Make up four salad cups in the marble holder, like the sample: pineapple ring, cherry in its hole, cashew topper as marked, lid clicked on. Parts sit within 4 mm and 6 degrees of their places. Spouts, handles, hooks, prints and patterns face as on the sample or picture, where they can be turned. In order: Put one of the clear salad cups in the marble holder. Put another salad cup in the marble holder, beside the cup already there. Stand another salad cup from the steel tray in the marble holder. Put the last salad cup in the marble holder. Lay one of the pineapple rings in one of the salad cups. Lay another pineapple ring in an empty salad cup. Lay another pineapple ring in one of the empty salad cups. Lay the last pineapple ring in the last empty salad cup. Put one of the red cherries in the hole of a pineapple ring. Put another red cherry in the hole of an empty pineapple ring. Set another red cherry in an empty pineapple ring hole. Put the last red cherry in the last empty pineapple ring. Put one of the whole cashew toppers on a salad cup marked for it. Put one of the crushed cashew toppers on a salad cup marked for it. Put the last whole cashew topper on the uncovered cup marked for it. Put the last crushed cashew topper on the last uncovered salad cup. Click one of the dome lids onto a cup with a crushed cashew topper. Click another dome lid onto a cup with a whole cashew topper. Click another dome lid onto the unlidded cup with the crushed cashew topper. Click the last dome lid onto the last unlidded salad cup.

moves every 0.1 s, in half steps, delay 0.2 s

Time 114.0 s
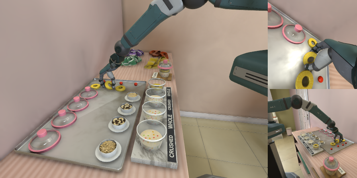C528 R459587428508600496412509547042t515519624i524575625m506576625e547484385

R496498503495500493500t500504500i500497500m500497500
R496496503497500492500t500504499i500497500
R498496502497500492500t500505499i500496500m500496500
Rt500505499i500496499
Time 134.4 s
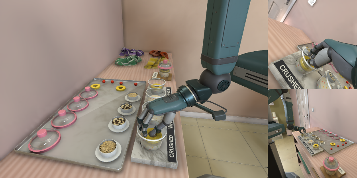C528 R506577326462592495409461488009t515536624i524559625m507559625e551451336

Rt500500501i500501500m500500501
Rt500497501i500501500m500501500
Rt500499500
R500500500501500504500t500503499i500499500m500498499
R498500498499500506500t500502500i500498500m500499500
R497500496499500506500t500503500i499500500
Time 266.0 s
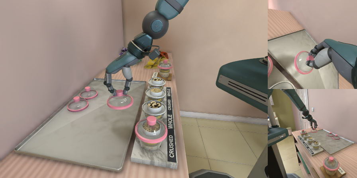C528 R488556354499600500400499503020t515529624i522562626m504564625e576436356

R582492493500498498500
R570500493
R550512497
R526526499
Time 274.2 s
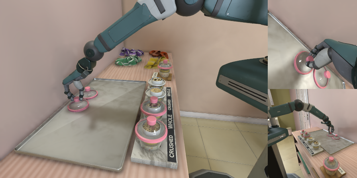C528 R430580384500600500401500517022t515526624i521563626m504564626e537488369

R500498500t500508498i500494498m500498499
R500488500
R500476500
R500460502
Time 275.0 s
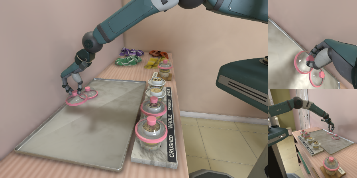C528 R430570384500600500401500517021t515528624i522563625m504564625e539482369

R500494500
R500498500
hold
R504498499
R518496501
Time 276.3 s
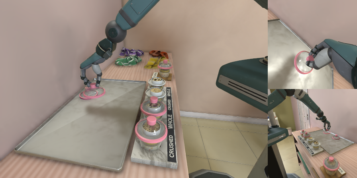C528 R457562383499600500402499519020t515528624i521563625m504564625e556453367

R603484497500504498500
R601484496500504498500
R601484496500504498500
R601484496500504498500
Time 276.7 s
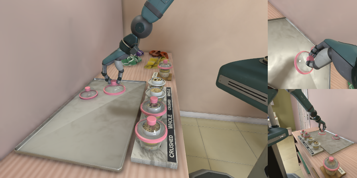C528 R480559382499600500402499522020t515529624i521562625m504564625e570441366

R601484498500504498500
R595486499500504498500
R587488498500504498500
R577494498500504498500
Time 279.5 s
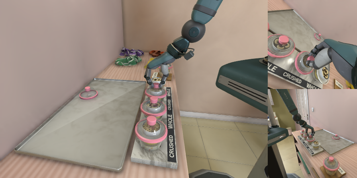C528 R519563380500600500404500528019t516529624i521561625m504565626e586432364

hold
hold
Rt501507498
hold
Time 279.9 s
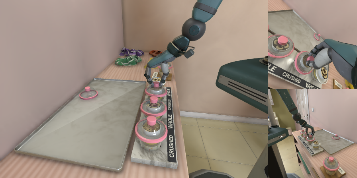C528 R519562381500600500404500528019t515529624i521561625m504565626e586432364

R500502500
R500506500
R500508500
R500506500t500505499i500497499m501498499
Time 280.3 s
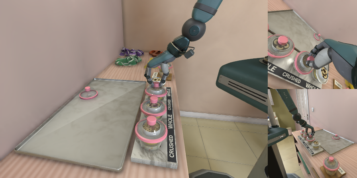C528 R518563380500600500404500528019t516529624i521561625m504564626e585432364

R500504500t500502500i500499500m500499500
Rt500499500i500501500m500501500
Rt500497500i500503500m500504500
Rt500495500i500505500m500506500
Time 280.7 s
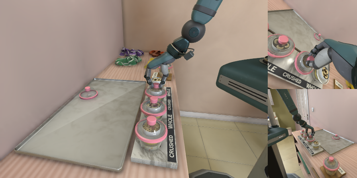C528 R518564380500600500404500528020t516528624i521562625m504565626e585432365

Rt499493500i500509500m500508500
Rt498494500
Rt499497500
R500496500t499501500m500503500
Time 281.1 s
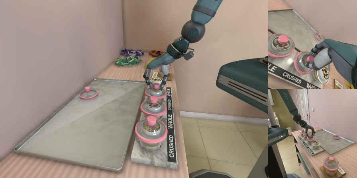C528 R518564380500600500404500528034t516521624i521570625m504572625e584432365

R500480500m500502500
R496464501t500504500i500499500m500499500
R481460508t501508499i499496499m500496499
R458466516500502500500t500499500i500500501m500498500
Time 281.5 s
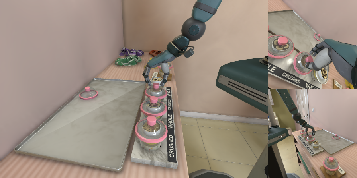C528 R518560380500600500404500528035t515523624i521571625m504574625e588431364

R429486525i500502501
R406504533
R397514535t500497501i500502500m500501500
R397516535
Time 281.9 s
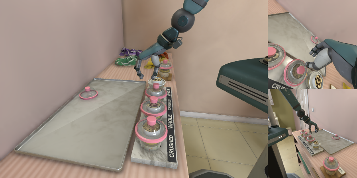C528 R504556386500600500404500529034t515523624i521571626m504572625e583433365

R399516537500502502500t500499500
R399516537
R399518537
R397518537
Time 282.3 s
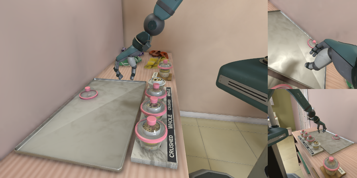C528 R481560393501600500405501530037t515521624i521573626m504573625e568443370

R397516537
R399516535
R399518535
R399520537
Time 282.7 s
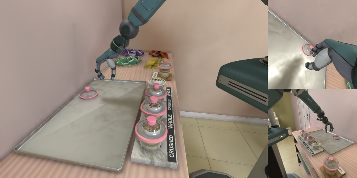C528 R459563401501600500405501530037t515521624i521573626m504573625e554457375

R406526533500502502500
R420530529
R448530518
R475526509
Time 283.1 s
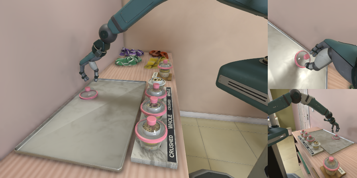C528 R438569408501600500405501531037t515521624i521573626m504573625e543478379

R492516501
R498508500
hold
hold
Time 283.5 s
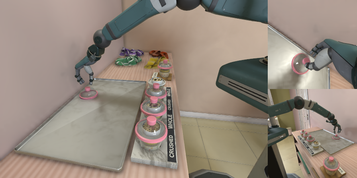C528 R435573410500600500405500531037t515521624i521573626m504573625e541484380

hold
R502510500
R502522500
R500526500
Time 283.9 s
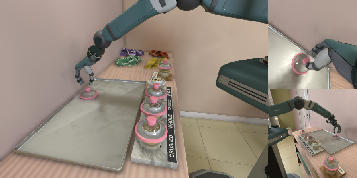C528 R435574410500600500405500531037t515521624i521573626m504573625e540485380

R500522500
R500520500
R500516500
R500510500
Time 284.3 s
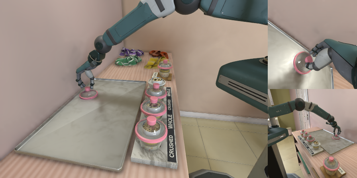C528 R435579410500600500405500531037t515521624i521573626m504573625e539488380

hold
hold
Rt500505500i500494500m500495500
hold
Ri500494500m500495500
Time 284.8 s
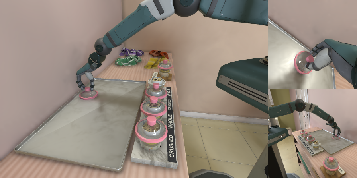C528 R435580410500600500405500531037t515521624i521573626m504572625e539489380

Rt500504500i500494500m500495500
Ri500494500m500495500
Rt500504500i500494500m500495500
Rt500499500i500499499m500495500
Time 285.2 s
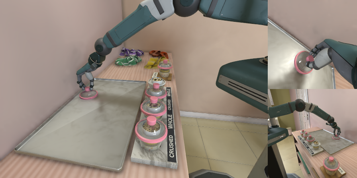C528 R435580410500600500405500531024t515526624i521565626m504565625e539489380

Rt500503500i500497499m500499500
Rt501509498i499494498m500499499
Rt501514497i499491498m500498499
Rt501511497i499493498
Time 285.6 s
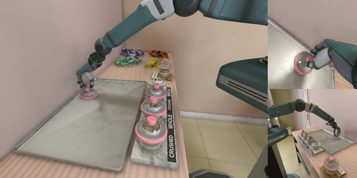C528 R435580410500600500405500531022t515526625i521562626m504563626e539489380

R500492500
R500482500i500492498m501497499
R500472500
R502466500
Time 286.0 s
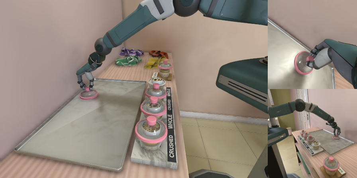C528 R435579410500600500405500531020t515527624i521562626m504563626e540488380

R502468500m500497498
R500476500t500511498m500496498
R500486500
Rt500509498i499496498
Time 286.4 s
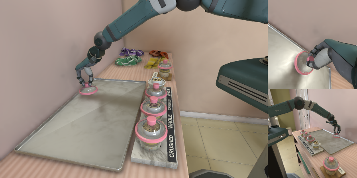C528 R435573409500600500405500531019t515528624i521560626m504563625e541484380

hold
hold
R514488499
R533476500
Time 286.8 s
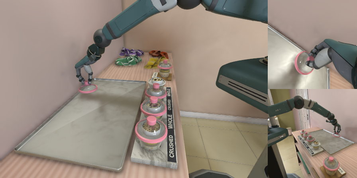C528 R435572409500600500405500531019t515528624i521561625m504563625e541483379

R561470499500502500500
R585474499500504500500
R595478499500506500500
R602480500500506498500t501511497i500494498
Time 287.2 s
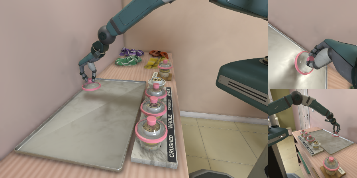C528 R445567409500600500405500532019t515528624i521561625m504563625e548468379

R604482499500506498500t501512497i500493498m500495498
R602482500500506498500
R602482500500506498500
R604482499500508498500
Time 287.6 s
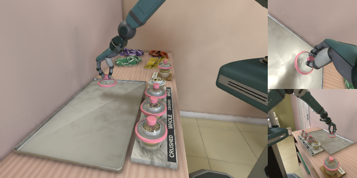C528 R467563409499600500407499536019t515528624i521560625m504563625e560452377

R604482501500508498500
R602482502500508498500
R602482500500508498500
R602482500500510498500i500497499m501493497
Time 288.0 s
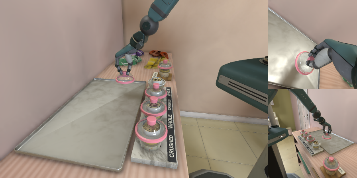C528 R489559408499600500409499541017t516529624i521558624m503564625e574440375

R598482500500510498500
R592486502500510498500
R580494502500510498500
R564502503500508498500t499512496i499497499
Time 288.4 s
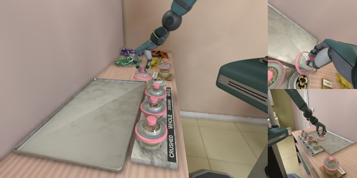C528 R511555408499600500412499547017t516529624i522558624m504564625e588432371

R539518503t499510497i499498500m500494498
R521532502500502498500t499507498i500499500m500495498
R509532502
R503528504
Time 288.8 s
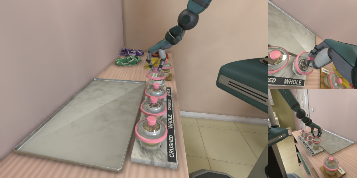C528 R523557408500600500414500551017t516529624i521559625m504564625e590431372

R500524502m501494498
R500520500
R500512500
hold
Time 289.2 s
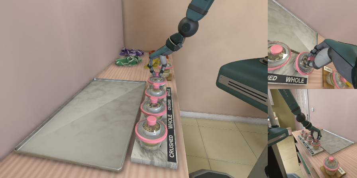C528 R523563408500600500414500552017t516529624i522559625m504564625e586434374

Rt498509498
Rt498510497i499498499m500493497
Rt498512497i499497499
R502510502
R502516502
R502522502
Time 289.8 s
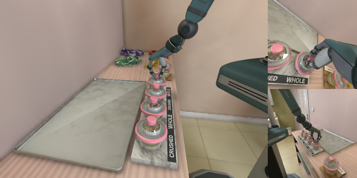C528 R523564408500600500414500552017t516529624i521558625m504564625e585434374

R502528502t500511497i499494498m500496499
R504528501
hold
R503518504
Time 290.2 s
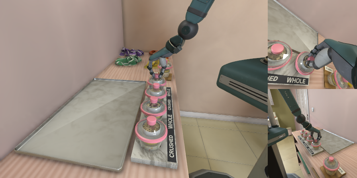C528 R523564407500600500414500552017t516529624i521558625m504563625e585434375

R503508504
R503496504
R503488504
R503488504t500509498i500496499
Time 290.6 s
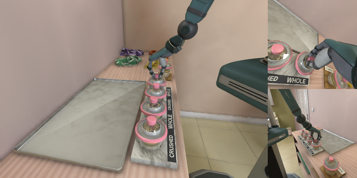C528 R523564407500600500414500552017t516529624i521558625m503564625e586434374

Rt500508499
Rt500507499i500496499
Rt500507498
R500498500i500497499
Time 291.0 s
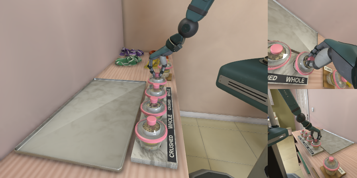C528 R523563408500600500414500552017t516529624i521558625m503564625e587433374

hold
hold
hold
R502502500
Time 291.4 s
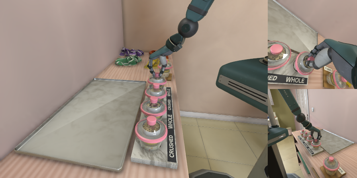C528 R523563408500600500414500552017t516529624i521558625m503564625e587433374

R504506497
R504508497
R502506498t500506499i500498499m501497499
Rt500502500i500499500m500499500
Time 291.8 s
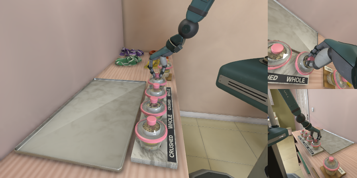C528 R524564407500600500414500552017t516529624i521558625m503564625e586434374

Rt500499500i500501500m500501500
Rt500497500i500503500m500503500
Rt500495500i500505500m500505500
Rt499492500i500513500m500508500
Rt499494500i500512500m500507500
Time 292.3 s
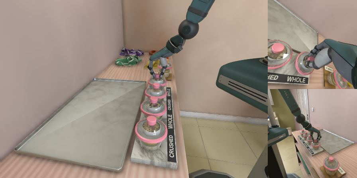C528 R524564407500600500414500552022t516526624i521560625m504566625e586434374

Rt499496500i500507500m501506500
R500498500t500494500i500506500m501508500
R500486500t500494500i500507500m501511499
R502468500m500506500
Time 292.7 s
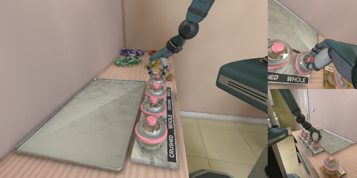C528 R524564407500600500414500552038t515520624i522572625m504574625e586434374

R508446497m500501500
R515430491m500498500
R529430482m500498500
R542440476
